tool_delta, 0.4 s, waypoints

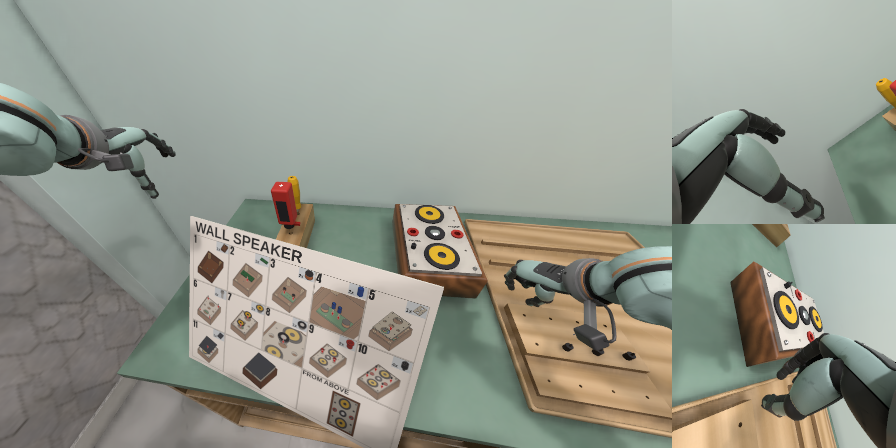R 342 416 250, 20 97 10, -44 0 90, 13, tips 12 21 105, 13 58 106, 5 37 62. L -329 206 387, -1 94 35, 4 35 -94, 81, tips 13 8 104, 18 -86 105, 3 -87 105. Base. Head 9 29. Camera 524, -2 67 74, 100 3 0

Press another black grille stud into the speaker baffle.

R468397543502486509501t500500500i500500500m500500500 L500500500500500500500i500500500m500501500 B500500500
